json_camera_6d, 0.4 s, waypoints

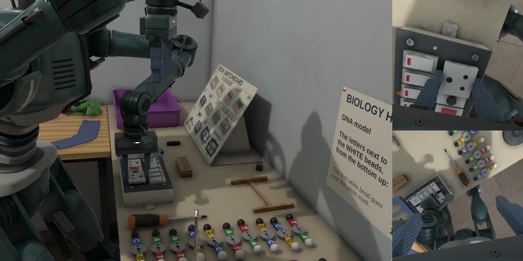R -75 -130 830, -4 93 35, -10 35 -93, 110. L -166 123 1050, -4 93 35, -97 5 -25, 45. Base. Camera 562, 4 -94 -35
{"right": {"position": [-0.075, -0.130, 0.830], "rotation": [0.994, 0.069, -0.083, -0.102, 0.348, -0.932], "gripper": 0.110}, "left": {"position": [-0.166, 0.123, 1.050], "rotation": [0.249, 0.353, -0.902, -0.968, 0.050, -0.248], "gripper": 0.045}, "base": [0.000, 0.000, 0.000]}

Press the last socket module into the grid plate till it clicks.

{"right": {"position": [-0.075, -0.130, 0.830], "rotation": [0.994, 0.069, -0.083, -0.102, 0.348, -0.932], "gripper": 0.110}, "left": {"position": [-0.165, 0.123, 1.050], "rotation": [0.250, 0.353, -0.902, -0.967, 0.049, -0.248], "gripper": 0.060}, "base": [0.000, 0.000, 0.000]}
